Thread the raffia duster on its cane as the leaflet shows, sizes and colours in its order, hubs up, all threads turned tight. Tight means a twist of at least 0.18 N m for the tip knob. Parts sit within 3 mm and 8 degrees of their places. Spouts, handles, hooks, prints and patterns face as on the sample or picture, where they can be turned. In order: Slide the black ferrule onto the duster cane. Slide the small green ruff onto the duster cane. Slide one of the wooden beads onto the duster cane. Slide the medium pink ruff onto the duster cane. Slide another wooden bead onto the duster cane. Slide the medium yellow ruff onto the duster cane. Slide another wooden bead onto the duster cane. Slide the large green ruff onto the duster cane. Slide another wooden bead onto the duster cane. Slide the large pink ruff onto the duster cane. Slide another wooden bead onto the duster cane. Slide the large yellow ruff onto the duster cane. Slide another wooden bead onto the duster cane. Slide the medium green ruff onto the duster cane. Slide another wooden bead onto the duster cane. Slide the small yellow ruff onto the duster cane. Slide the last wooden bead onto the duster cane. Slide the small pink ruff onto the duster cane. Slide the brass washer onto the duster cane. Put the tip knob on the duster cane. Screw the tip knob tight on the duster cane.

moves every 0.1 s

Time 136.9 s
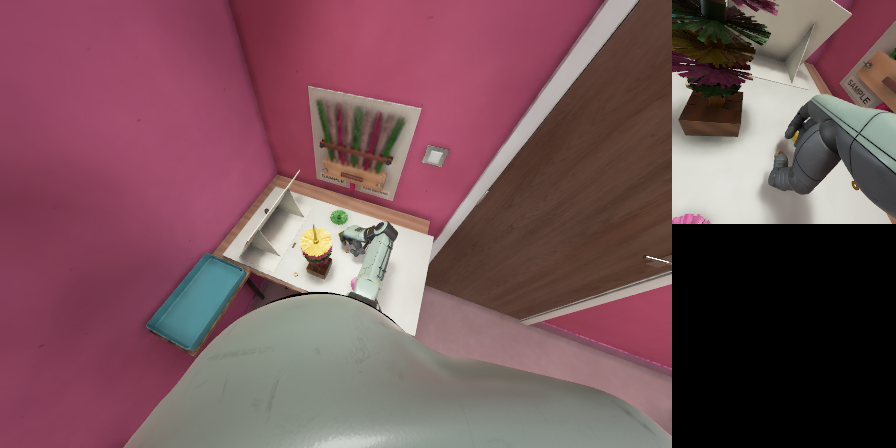C554 R513728377485598488438500578018t523530629i523583630m508552589r486549580e512652288 E486555

R501526505501495499500
R499521503
R498513502
hold
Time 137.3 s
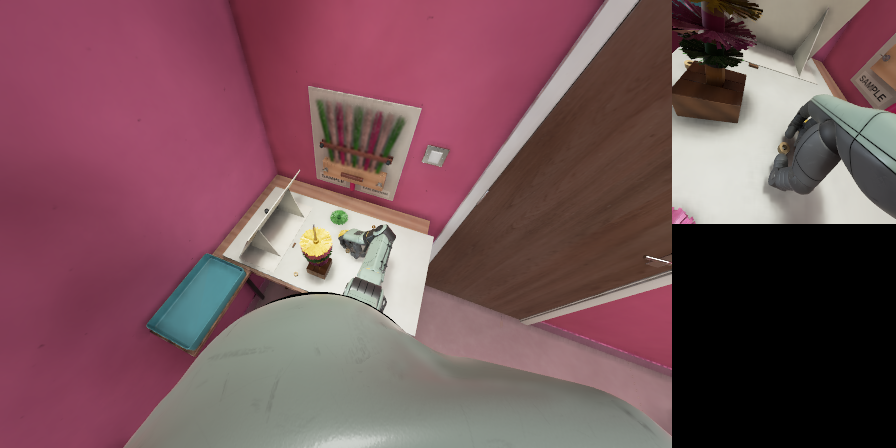C554 R514739379487598488433500574018t523530629i523583630m508552589r486549580e515648295 E486555

hold
hold
R499505504
R498510508t500502500i500498500
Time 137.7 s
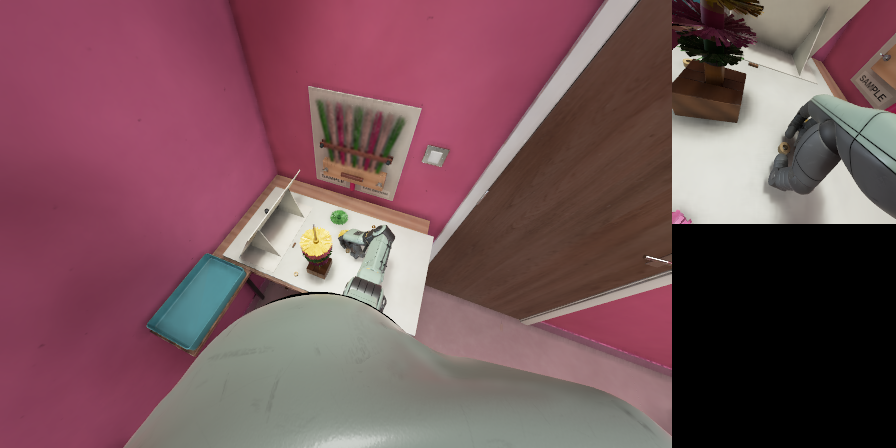C554 R513740380487598488433500575018t523530629i523583630m508552589r486549580e515647296 E486555

R499511507t500505500i501495500
R500510503t500508500i501492500
Rt500509500i501495500
R500501499i500495500
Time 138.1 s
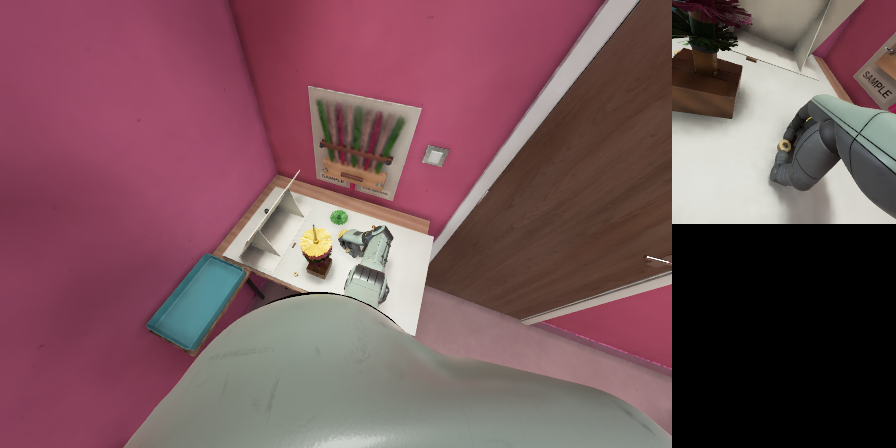C554 R513744382487598488433500575009t523536629i524576630m508552589r486549580e517643301 E486555

Rt500495500i500499500
Rt500496499i500497499m500500499r500500498
Rt500499498i501495497m500500496r500500496
Rt500504499i501494498
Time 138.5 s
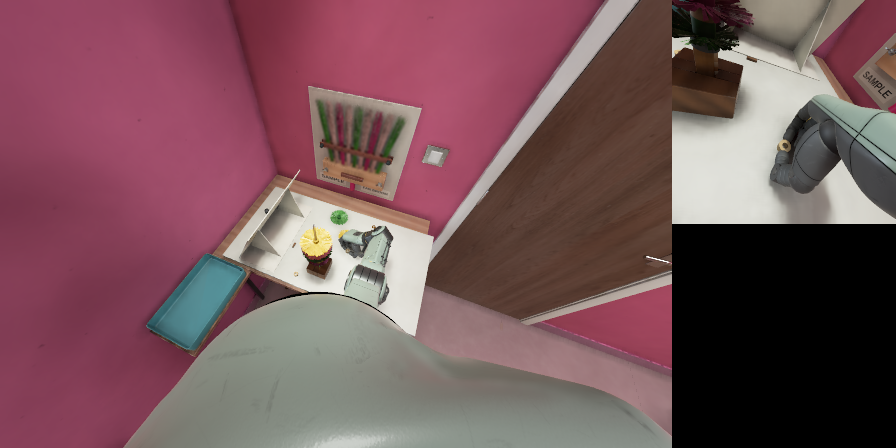C554 R513744382487598488433500575008t523536628i524573630m508552587r486549578e517643302 E486555

R500500500t500504499m500500496r500500497
R500498500t500504499i500496499m500500496r500500497
R499489500m500500496r500500497
R499479500t500501500i500498500m500500496r500501497
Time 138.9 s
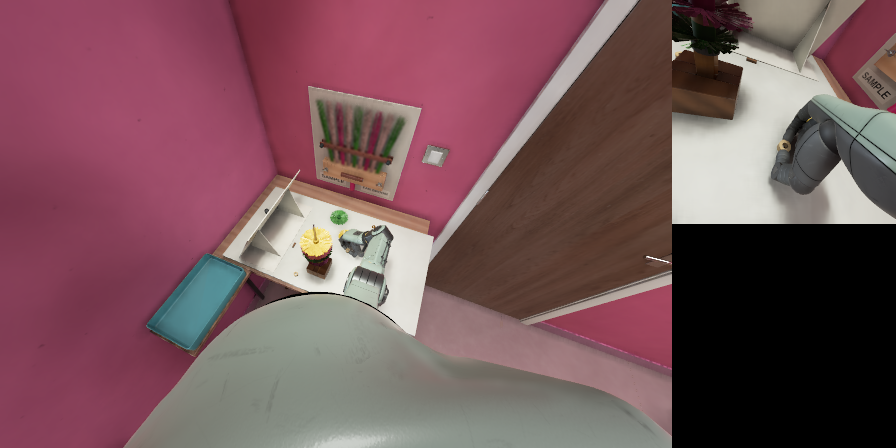C554 R513743382487598488433500575006t522537628i524572630m508552583r486549574e516645300 E486555

R499472499500501500500t500501500m500500497r500501497
R498467498500503500500t500502500i500496499m500501497
R497465498500503500500t500503499i501495498r500501498
R495463497500504500500m500501498r500501498
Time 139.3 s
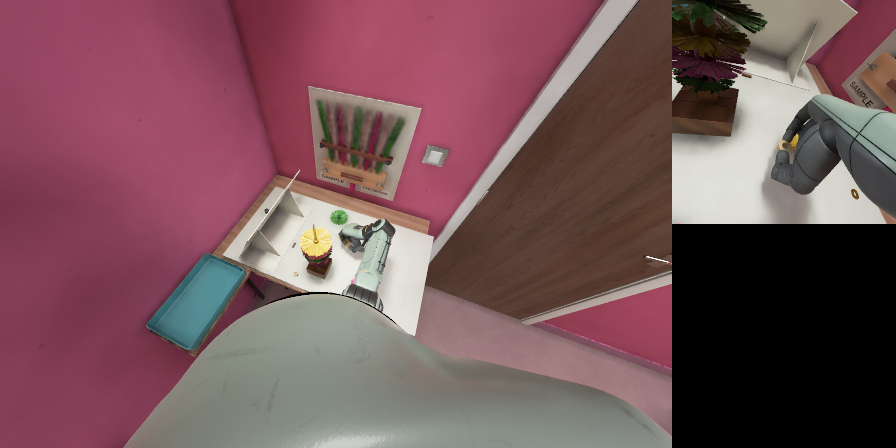C554 R512728381487599489436500577006t522537628i524571630m508553578r486550570e512651290 E486555

R493461497500506500500t501505498i501495498m500501498r500501498
R491458496499507501500r500501498
R490454494499508501500t501506498i501494497
R488452493500509500500
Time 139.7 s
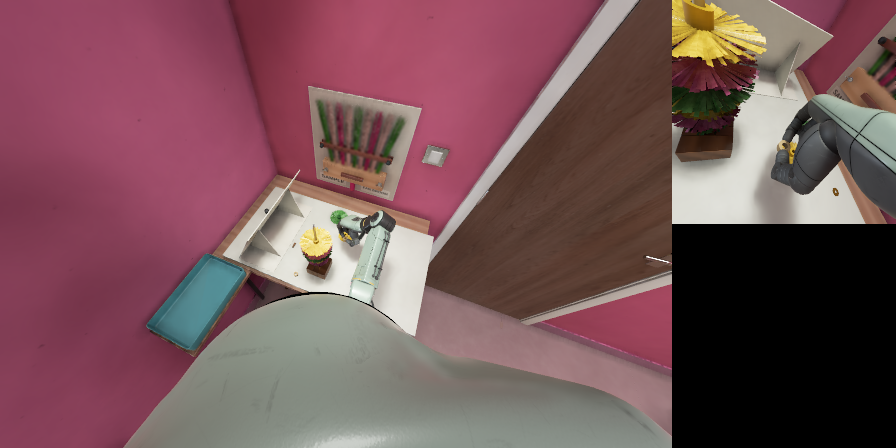C554 R509712380486599491443500582006t523537628i524571630m508554576r486551568e508656282 E486555

R486451492500510500500
R484451491499511501500
R482452490499511501500
R481452489499511500500
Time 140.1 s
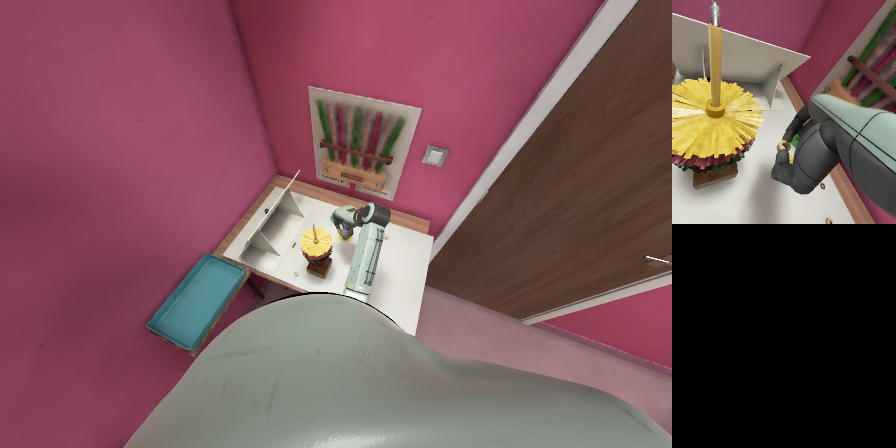C554 R502688376485599494459499591006t523538628i524571630m508554576r486552568e503658275 E486555

R479452487499512500500
R478454486499513501500
R477455486499513501500
R476457485499512501500
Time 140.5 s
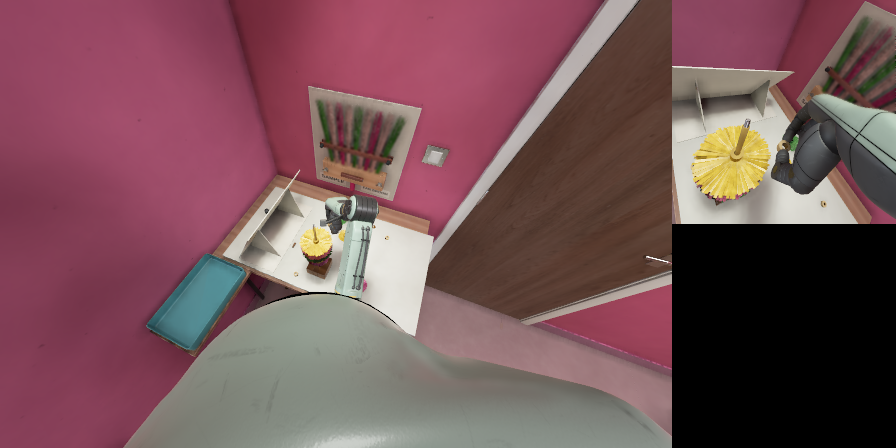C554 R492667370484599497477500597006t523538628i524571630m508554576r486552568e500659273 E486555

R474460483500512500500
R475468482500511500500
R478481481499508501500
R484491485499504501500
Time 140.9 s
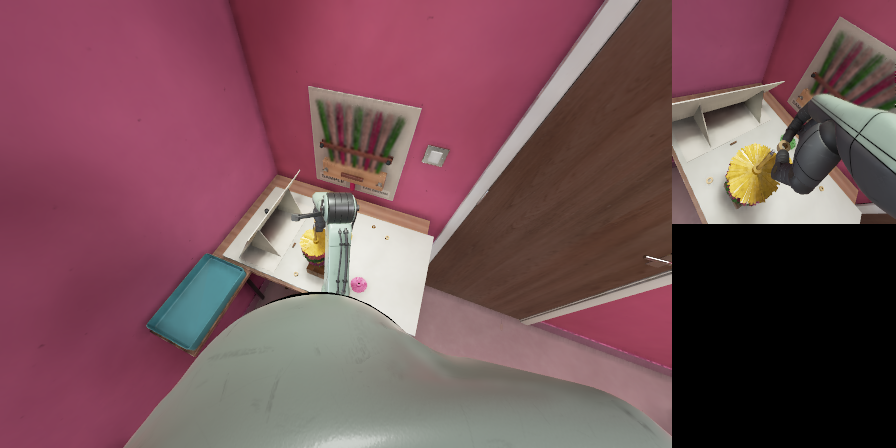C554 R482654362483599500494499600006t523538628i524571630m508554576r486552568e495660272 E486555

R493497493
hold
Rt500504499i501495498m500500499
Rt500502500i501497499m500499500
